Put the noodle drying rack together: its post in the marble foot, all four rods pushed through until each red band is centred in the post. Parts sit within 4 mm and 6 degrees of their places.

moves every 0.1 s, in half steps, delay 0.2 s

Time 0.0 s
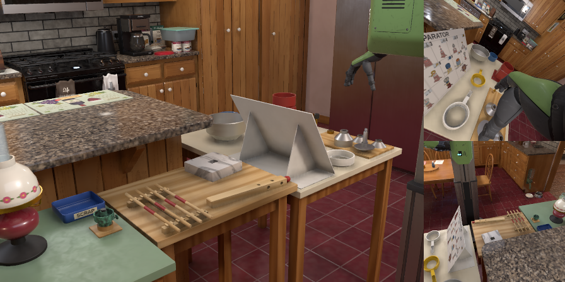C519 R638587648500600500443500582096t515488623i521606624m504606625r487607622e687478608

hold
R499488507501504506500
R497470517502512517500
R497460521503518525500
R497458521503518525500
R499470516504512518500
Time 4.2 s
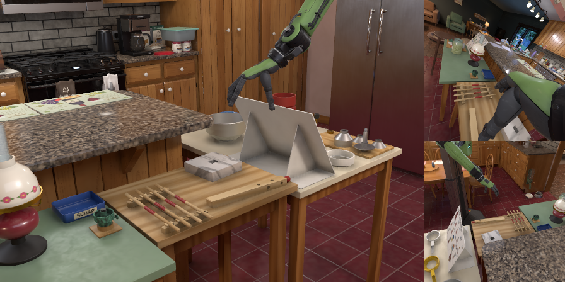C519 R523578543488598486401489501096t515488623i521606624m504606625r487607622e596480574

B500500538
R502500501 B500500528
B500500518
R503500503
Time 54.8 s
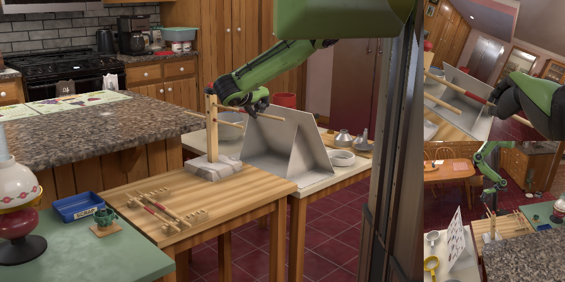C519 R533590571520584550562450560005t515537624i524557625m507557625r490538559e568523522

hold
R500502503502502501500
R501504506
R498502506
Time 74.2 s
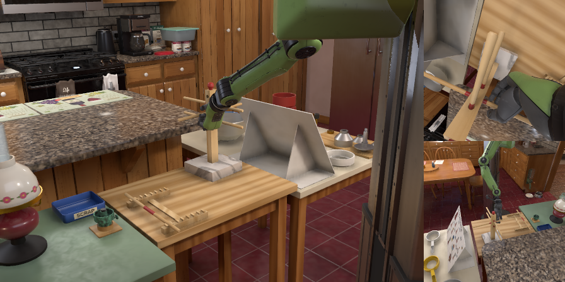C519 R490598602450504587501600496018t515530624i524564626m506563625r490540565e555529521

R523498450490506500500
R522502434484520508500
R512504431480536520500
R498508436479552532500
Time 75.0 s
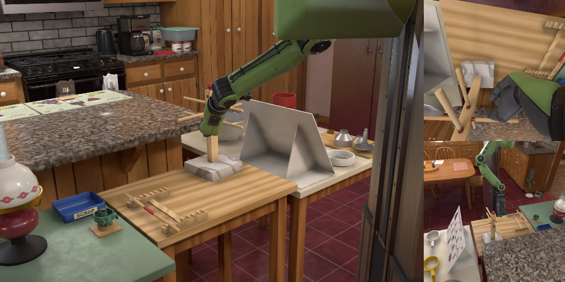C519 R494600583487516598471594481018t515530624i524563626m506563625r490540565e561529520

R478506456482566544500
R477506458483566542500
R475508456483566542500
R474508458485566544500
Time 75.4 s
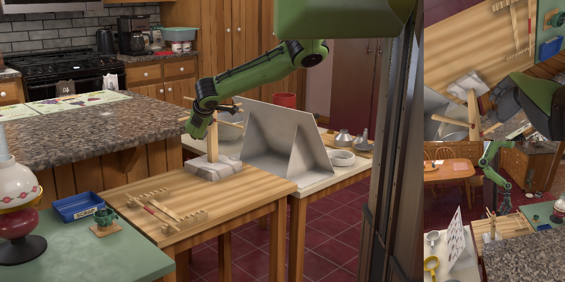C519 R492602573526531591436576492018t515530624i524563626m506563625r490540565e555536515

R476508459486568542500
R477510460486568542500
R477512460489568542500
R476512462490570540500
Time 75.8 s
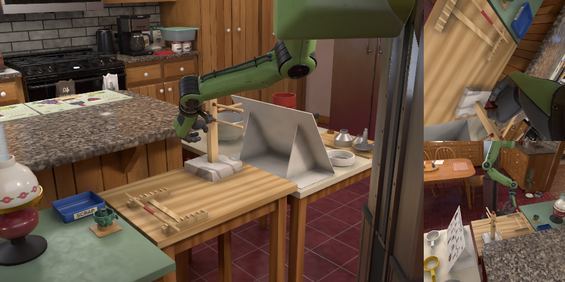C519 R487605562555555563418551526018t515530624i524563626m506563625r490540565e547541511

R474514461490570540500
R476516459493570540500
R478518459494570538500
R478518459495572536500
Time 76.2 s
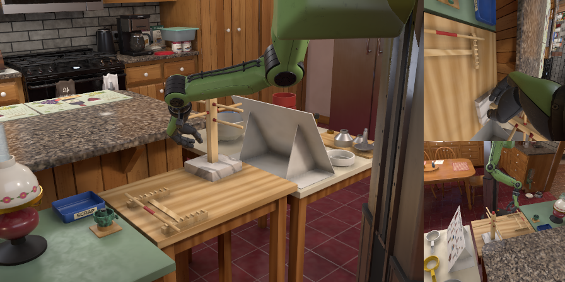C519 R483608554559573533426533559018t515530624i524563626m506563625r490540565e540545507

R475520456495572536500
R474522455497572538500
R474522455498570536500
R475522454499570534500
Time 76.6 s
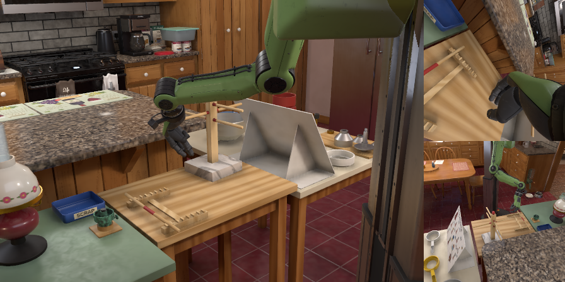C519 R477613543546589502459520589018t515530624i524563626m506563625r490540565e535548502

R473522452499572534500
R473524452501572536500
R471526453501572536500
R473528452499572534500
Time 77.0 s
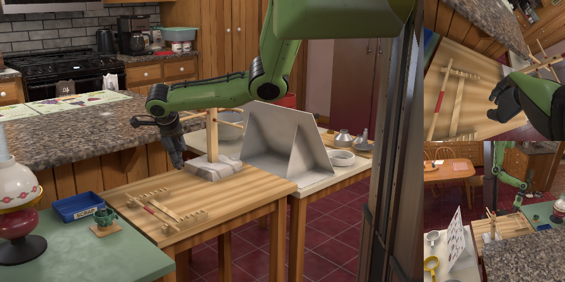C519 R470618533518597484505515599018t515530624i524563626m506563625r490540565e531551496

R473532452499572534500
R475536451499572534500
R478542456499568532500
R482550461498560529500
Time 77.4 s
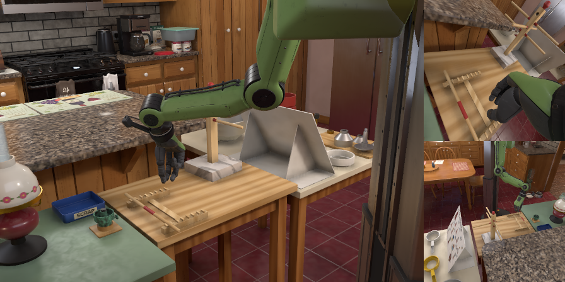C519 R463625523484597484549522584018t515530624i524563626m506563625r490540565e528554489

R488556473498542523500
R494556488496520515500
R498542496
R500518500
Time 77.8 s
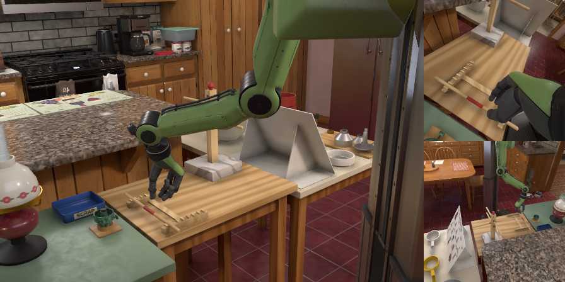C519 R459635516462592493571535561018t515530624i524563626m506563625r490540565e525556483

R500504500
hold
hold
R500512500499500502500
R500526500499502502500
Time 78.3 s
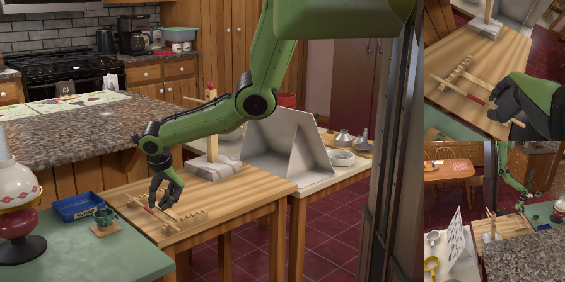C519 R459639516460591492571536560018t515530624i524563626m506563625r490540565e524556483

R498530499498502503500
R498524499
R501522498499500502500
R503518500
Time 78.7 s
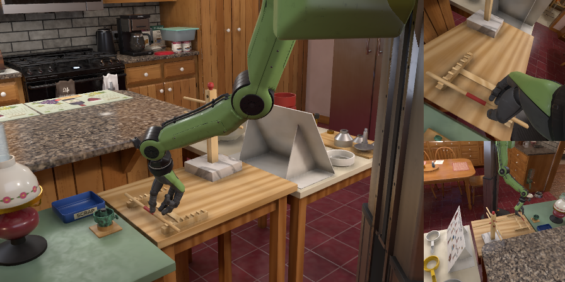C519 R458644516458591491571538559018t515530624i524563626m506563625r490540565e521555482

R500510500
hold
R500500500500500500500
hold
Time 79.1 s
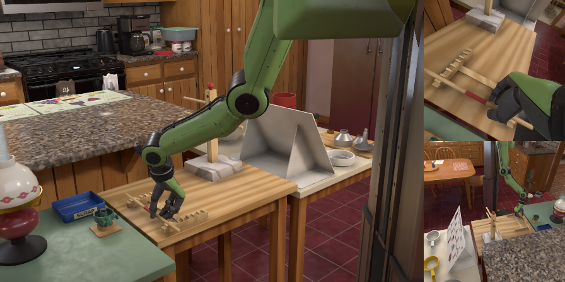C519 R459647516458590491571539559018t515530624i524563626m506563625r490540565e519555482

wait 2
Rt500505500i500493500m500495500
hold
Rt500505500i500493499m500495500
Rt500505500i500496499m500495500
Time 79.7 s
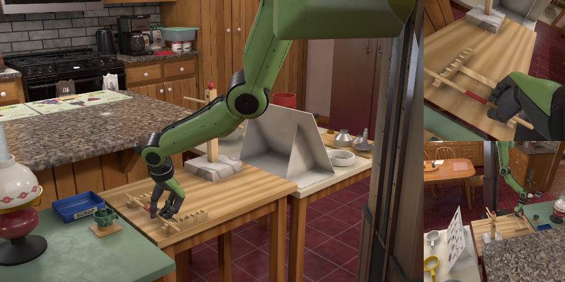C519 R459647516458590491571539559009t515534625i524558626m506559625r490540565e519555482

R500500500t500501500i499498500m500495500
Rt500502499i499498499m500499499
Rt501507498i499496499m500498499
Rt501512496i499495498m500497498r500501498
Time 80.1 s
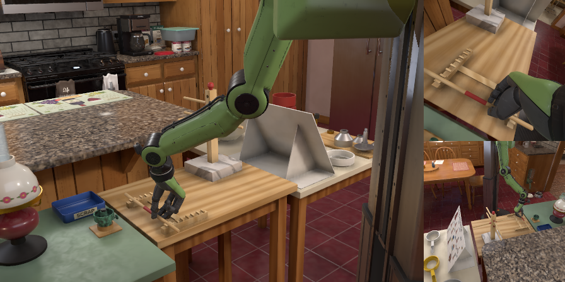C519 R459647516458590491571539559007t515534625i524556626m506556626r490540565e519555482

Rt501514496i499493498m500495498r500500497
Rm500495497r500500497
Rr500500497
Ri498493497r500500497
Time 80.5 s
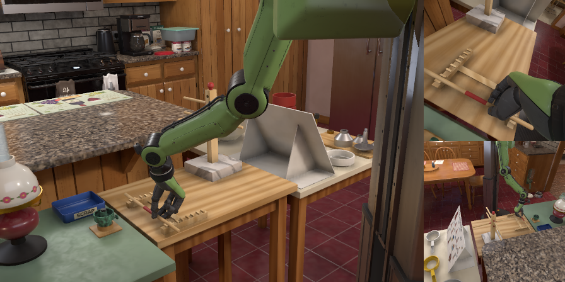C519 R459647516458590491571539559005t515536625i524556626m506556625r490540563e519555482

Rr500500497
hold
Rr500501497
Ri499495498r500498499
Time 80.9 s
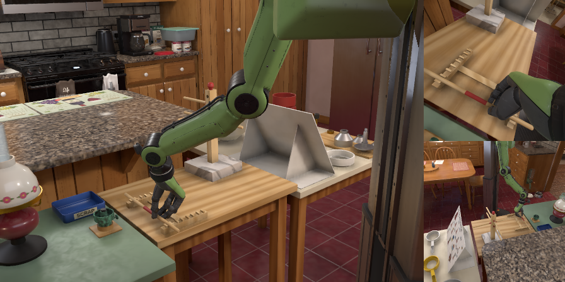C519 R459647516458590491571539559005t515536625i524556626m507556625r490540559e519555482

hold
hold
Rt501512496
hold
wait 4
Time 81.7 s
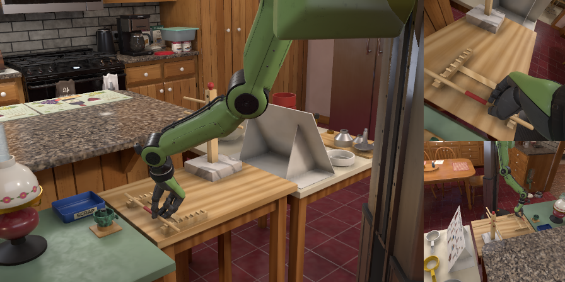C519 R459647516458590491571539559005t515536625i524556626m507556625r490538558e519555482

hold
R500482500501500498500
R500460500502498497500
R499444504505490494500
R498442509503484492500
R497462508502488494500
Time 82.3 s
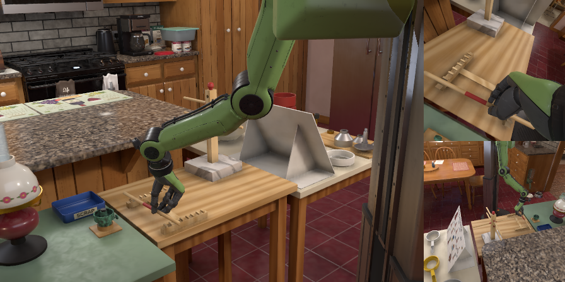C519 R459640517461592491570536562005t515536624i524556626m507556625r490538558e523556483

hold
hold
hold
hold
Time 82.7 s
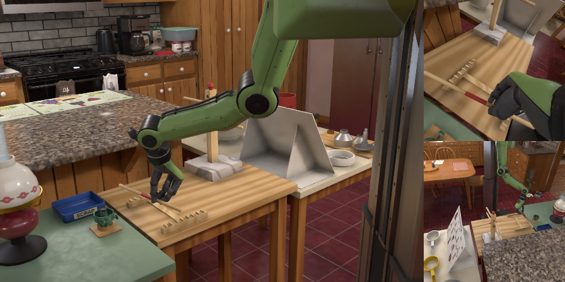C519 R459636518464593490568533566005t515536624i524556626m507556625r490538558e525556484

hold
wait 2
R498488509501486498500
R498476519504472495500
R500462530506456489500
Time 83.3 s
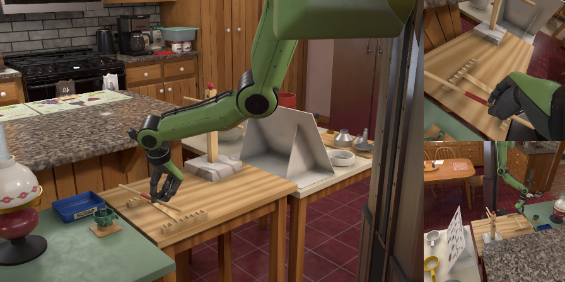C519 R459636518464593490567533566005t515536624i524556626m507556625r490538558e525556485

R498452536506444482500
R496446539507434478500
R494446538506430475500
R495448534506428472500
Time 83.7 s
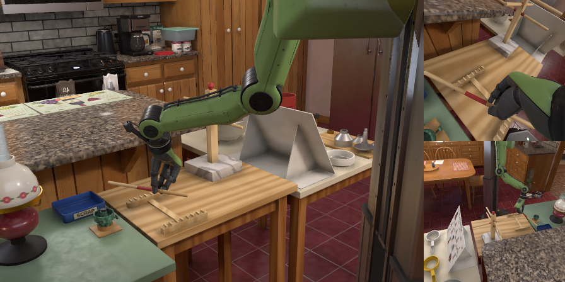C519 R459627524478596483543525587005t515536624i524556626m507556625r490538558e528554491

R494448531507426470500
R493450530506426469500
R492454527507426468500
R492458524507428468500
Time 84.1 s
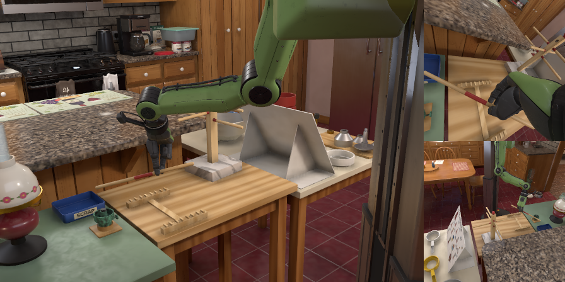C519 R459616531507598484497516599005t515536624i524556626m507556625r490538558e527550496

R492460521507428468500
R492462521508428466500
R493464520508426466500
R493466520508426466500
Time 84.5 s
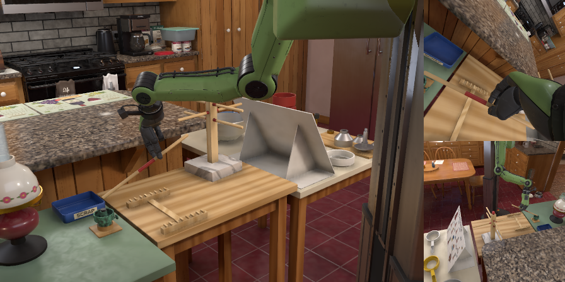C519 R458607537535594500451518585005t515536624i524556626m507556625r490538558e525548500

R493468520509428464500
R493470520510428463500
R491472518510428463500
R491476518510428463500
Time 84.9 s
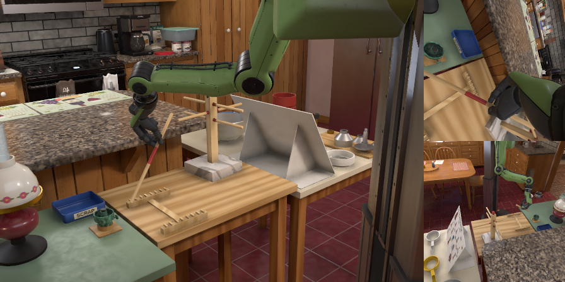C519 R457600543550581529420531552005t515536624i524556626m507556625r490538558e524546502

R493478520513430462500
R493482520513430462500
R494484521514430461500
R493486522516430459500
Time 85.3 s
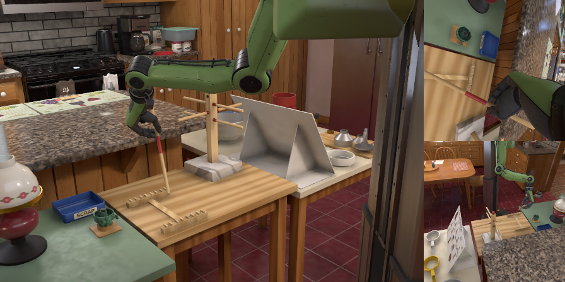C519 R456594548547564561415552511005t515536624i524556626m507556625r490538558e524546502

R493486522517432460500
R496486522518432459500
R498488523520432460500
R496488525521434458500
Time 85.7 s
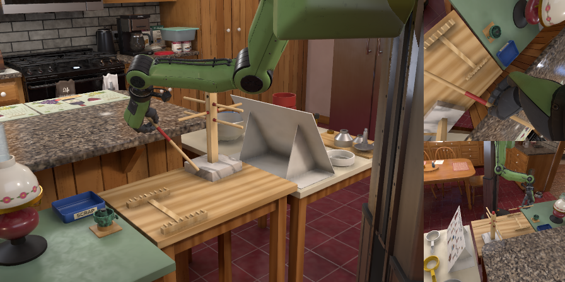C519 R453590554525545586436574480005t515536624i524556626m507556625r490538558e525546503

R496488525523434460500
R498488526526434459500
R502490527528434459500
R507488530529440462500
